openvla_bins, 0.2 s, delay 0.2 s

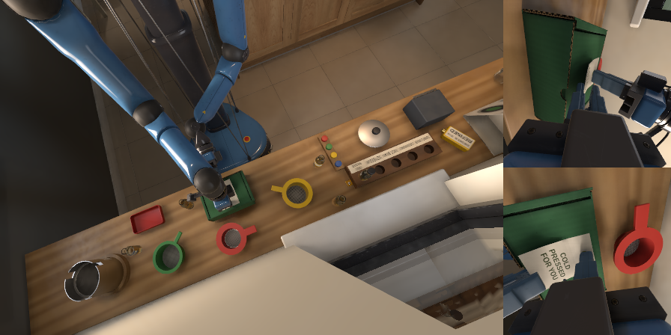R -89 134 861, 17 43 89, 35 81 -46, 0. L -121 59 877, 38 91 13, 7 11 -99, 12. Base. Camera 1741, -10 -28 -95

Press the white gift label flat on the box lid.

128 128 129 128 128 128 0 140 104 129 126 130 135 107 128 128 128
